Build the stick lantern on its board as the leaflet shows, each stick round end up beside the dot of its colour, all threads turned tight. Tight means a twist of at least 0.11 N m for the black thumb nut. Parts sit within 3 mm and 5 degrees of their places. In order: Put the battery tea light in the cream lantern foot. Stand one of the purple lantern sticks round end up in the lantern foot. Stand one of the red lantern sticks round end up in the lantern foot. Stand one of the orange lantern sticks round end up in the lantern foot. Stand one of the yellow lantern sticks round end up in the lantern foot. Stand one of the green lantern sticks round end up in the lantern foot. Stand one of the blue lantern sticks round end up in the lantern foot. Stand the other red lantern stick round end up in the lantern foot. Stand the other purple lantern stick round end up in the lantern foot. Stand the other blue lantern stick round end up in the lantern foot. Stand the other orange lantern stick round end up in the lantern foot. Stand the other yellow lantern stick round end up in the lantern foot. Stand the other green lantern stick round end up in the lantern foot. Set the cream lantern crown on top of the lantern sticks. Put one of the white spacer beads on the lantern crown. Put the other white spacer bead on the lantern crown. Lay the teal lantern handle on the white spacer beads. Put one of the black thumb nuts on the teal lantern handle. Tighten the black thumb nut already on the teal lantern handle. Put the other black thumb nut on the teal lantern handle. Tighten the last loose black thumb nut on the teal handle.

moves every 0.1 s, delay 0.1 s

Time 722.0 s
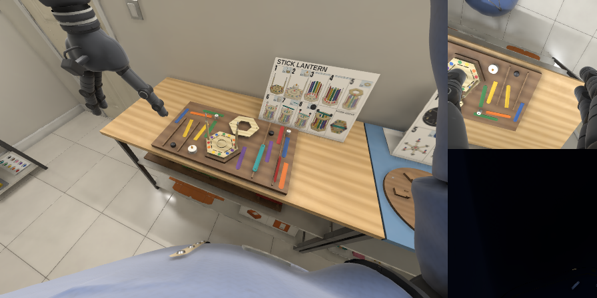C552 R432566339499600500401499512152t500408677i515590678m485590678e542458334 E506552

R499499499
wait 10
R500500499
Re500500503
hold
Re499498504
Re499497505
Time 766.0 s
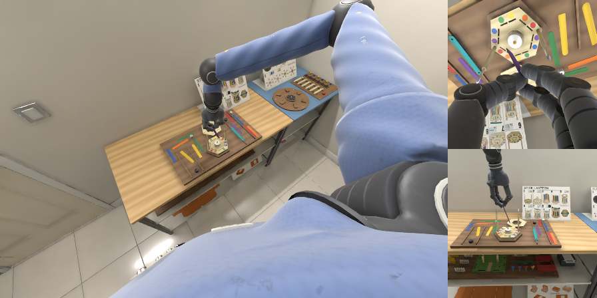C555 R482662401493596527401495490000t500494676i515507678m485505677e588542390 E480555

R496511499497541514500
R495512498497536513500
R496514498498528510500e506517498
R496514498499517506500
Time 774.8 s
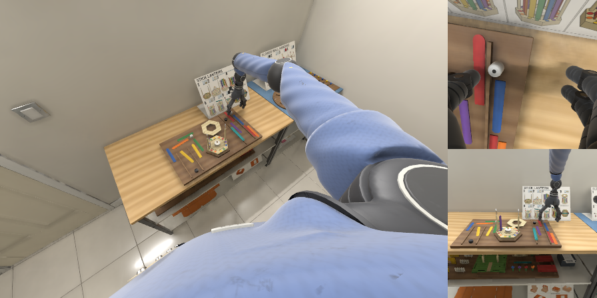C555 R521706487495600496576507564119t500429677i515570678m485570678e554583391 E480555

R499503495
R499503496
R499504497
R500503497
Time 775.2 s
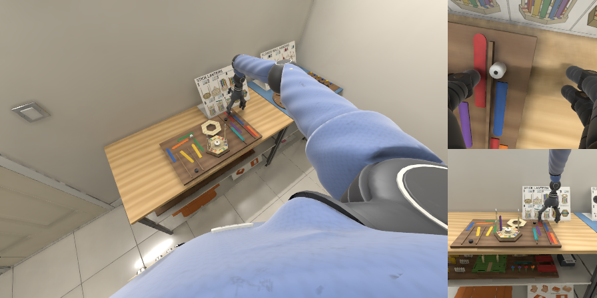C555 R520708486495600496576507564119t500429677i515570678m485570678e554584390 E480555

R500503496
R501503496
R500497497
R499496496
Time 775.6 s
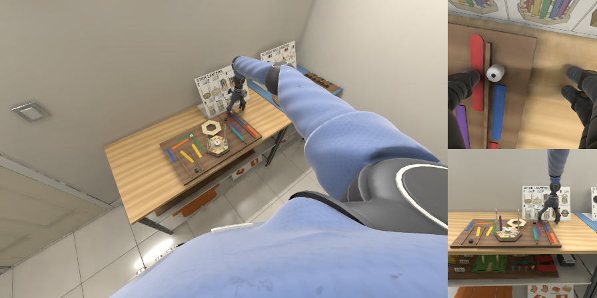C555 R520710486494600495576507564120t500428677i515570678m485570678e552585390 E480555

hold
hold
hold
hold
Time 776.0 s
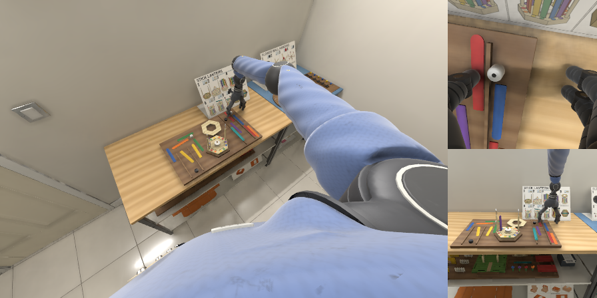C555 R520709486494600496576507564119t500428677i515570678m485570678e552585390 E480555

hold
R500499496
R497499495
R494499494t500499500
R493498494
R492498494
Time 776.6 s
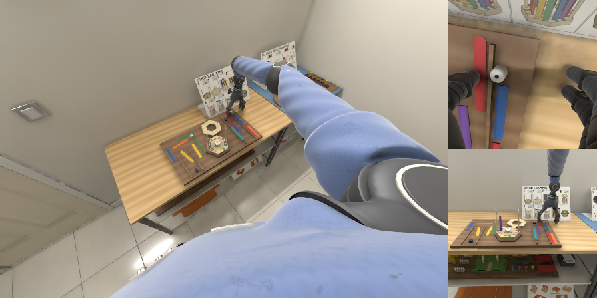C555 R519710485494600496576507564119t500428677i515570678m485570678e552585390 E480555

R492498494t500500499
R493498494
R496496495
R499494496
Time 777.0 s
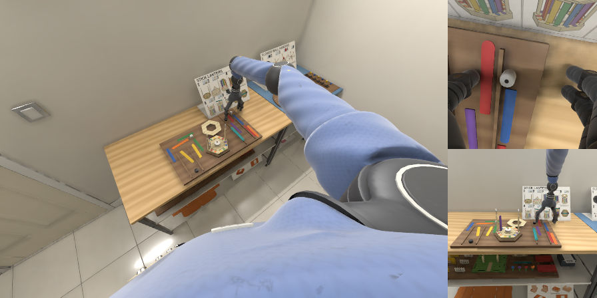C555 R516710484495600496576507564120t500428676i515570678m485570678e553585390 E480555

R500490497t500500501
R500487497
R500490497
hold
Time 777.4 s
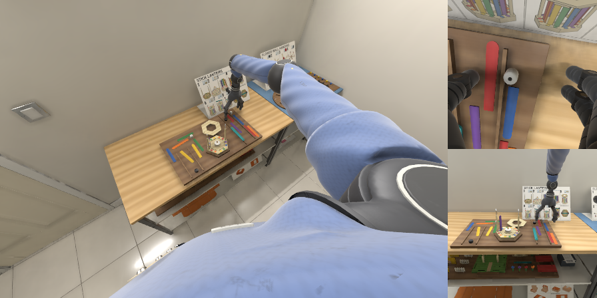C555 R515706484495600496576507564120t500428677i515570678m485570678e555583390 E480555

hold
hold
hold
hold
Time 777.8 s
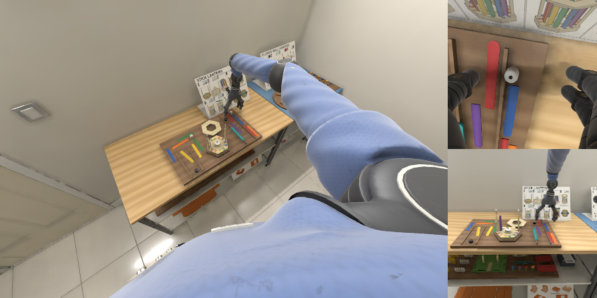C555 R515706484495600496576507564120t500428677i515570678m485570678e555583390 E480555

R501498496
R501498495
hold
hold
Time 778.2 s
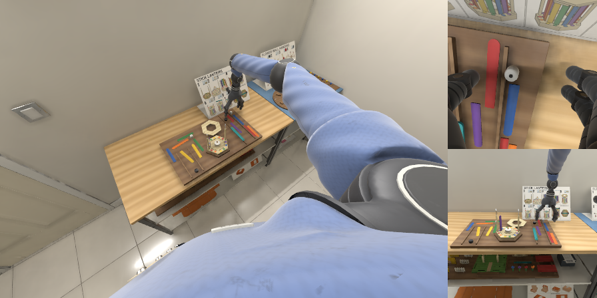C555 R516706484495600496576507564120t500428677i515570678m485570678e557583390 E480555

hold
R501498497
R503499498
R505499499
R505499499
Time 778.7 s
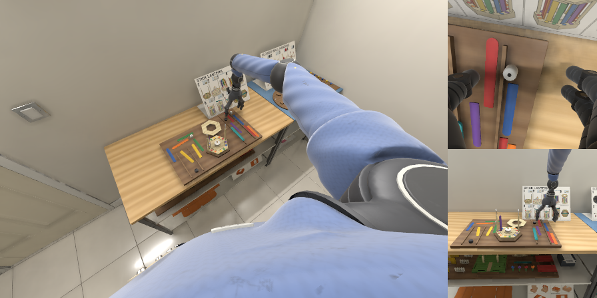C555 R517706484495600496576507564120t500428677i515570678m485570678e557583390 E480555

R505499498
R504500498
R504501499
R504501498
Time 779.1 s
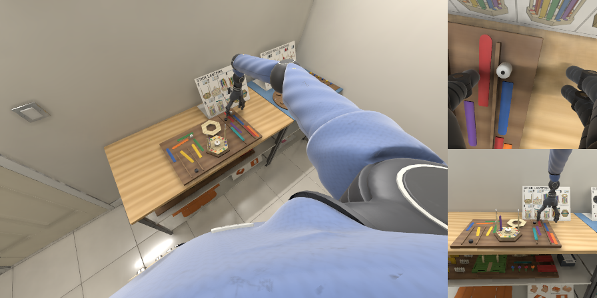C555 R519707485495600496576507564120t500428677i515570678m485570678e557583390 E480555

R505501498
R504501498
R501502498
R499503497
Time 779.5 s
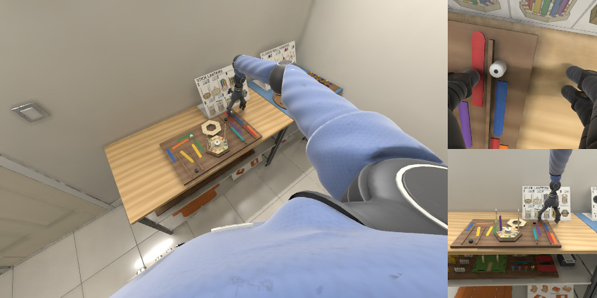C555 R521708485495600496576507564120t500428677i515570678m485570678e556584390 E480555

R499504496
R501504496
R500497497
R500496497t500501500
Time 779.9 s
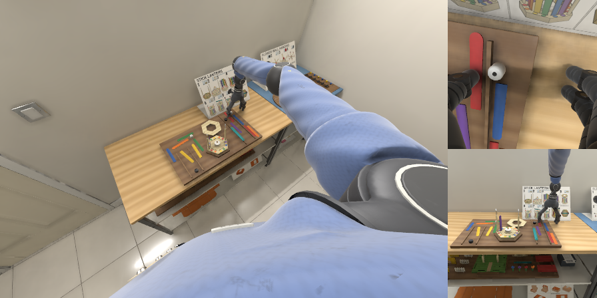C555 R520710485494600495576508564120t500427677i515570678m485570678e554586390 E480555

hold
hold
hold
hold
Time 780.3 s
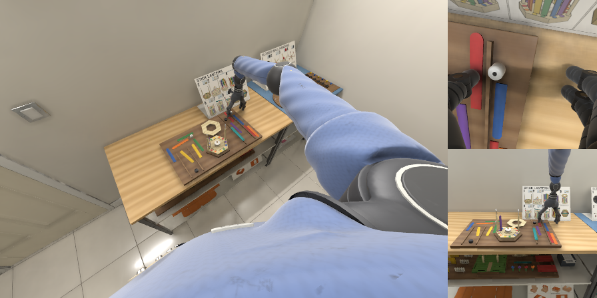C555 R520709485494600496576507564120t500428677i515570678m485570678e554585390 E480555

R500498496
hold
R500499496
R498500495
R496500495
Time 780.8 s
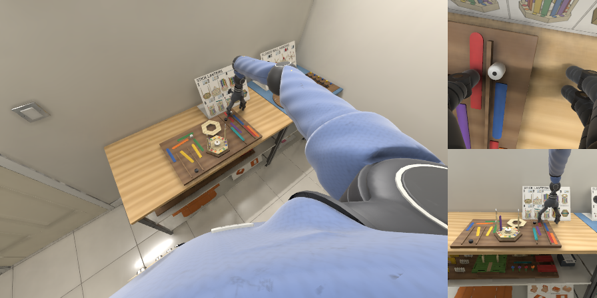C555 R520710485495600496576507564119t500428677i515570678m485570678e554585390 E480555

R495499495
R495499495
R496499496
R496499496
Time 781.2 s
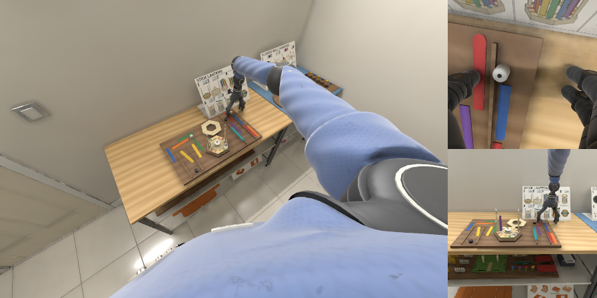C555 R519710485494600495576507564119t500428677i515570678m485570678e554586390 E480555

R495499496
R495499496
R497499496
hold
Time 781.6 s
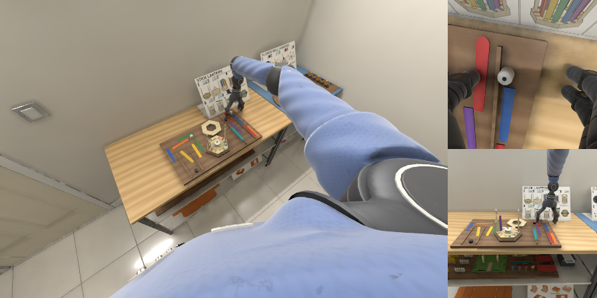C555 R517710484494600495576507564119t500428677i515570678m485570678e553586390 E480555

hold
R500497497
hold
Re484511497
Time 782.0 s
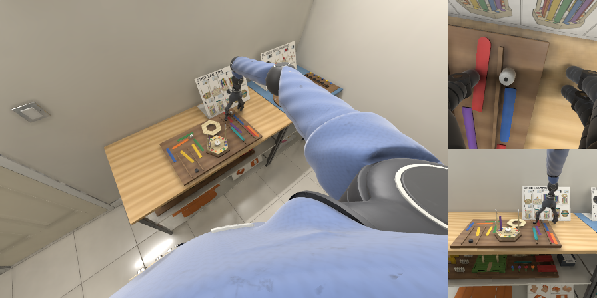C555 R517710484494600495576507564119t500428677i515570678m485570678e553586390 E480555

R499498497
Re481513496
hold
Re482511497
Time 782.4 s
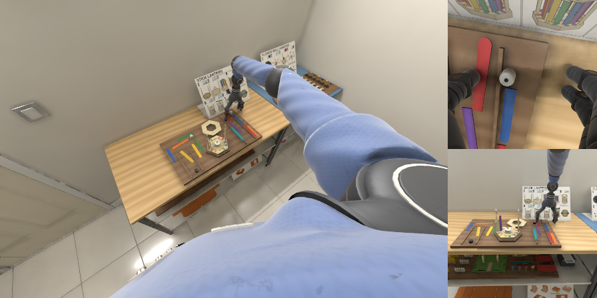C555 R516709485494600496576507564119t500428677i515570678m485570678e552589389 E480555

hold
Re483508497
hold
Re484507498
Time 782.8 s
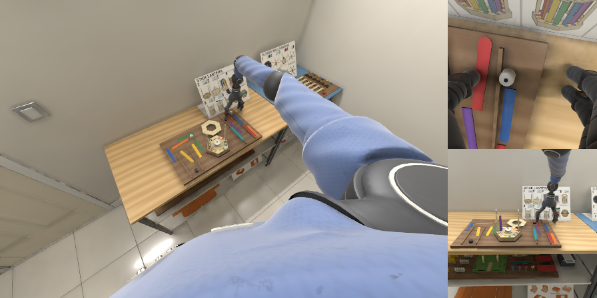C555 R517709485494600496576507564119t500428677i515570678m485570678e551592388 E480555

R500497496e486499501
hold
hold
hold
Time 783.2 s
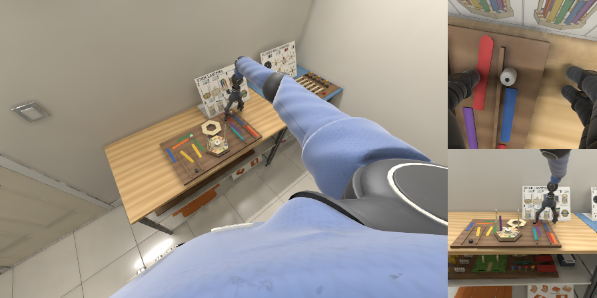C555 R517710484495600495576507564119t500428677i515570678m485570678e551593388 E480555

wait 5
R500499496
hold
R498498496
R496498495
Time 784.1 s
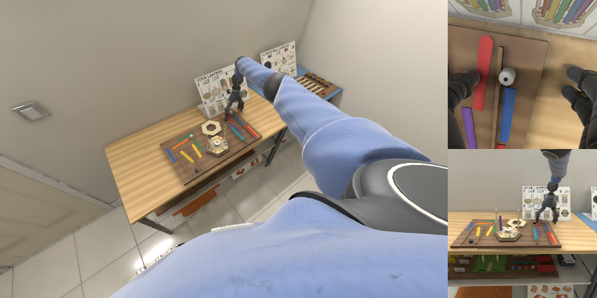C555 R517710484494600495576507564120t500428677i515570678m485570678e552593388 E480555

R496499494
R496499494
R496498494
R495498494
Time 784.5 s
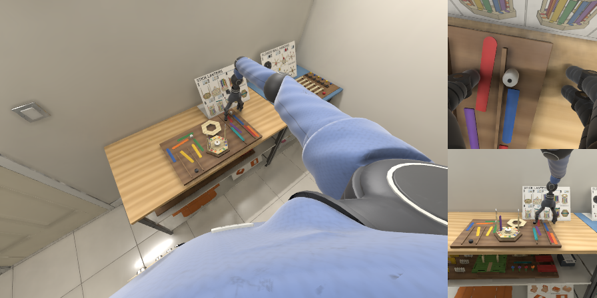C555 R515710483495600495576507564119t500428677i515570678m485570678e552594387 E480555

R496499494
R496499494
R497499494
hold
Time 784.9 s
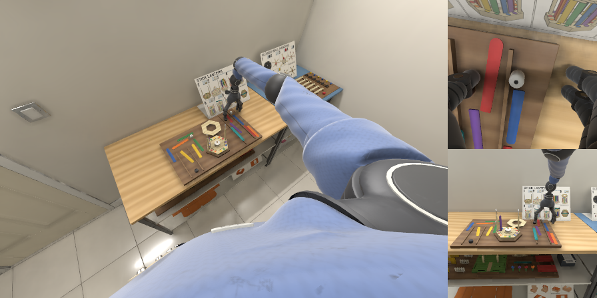C555 R514710482494600495576507564119t500428677i515570678m485570678e554594387 E480555

hold
R500497497t500499500
hold
Re487505498
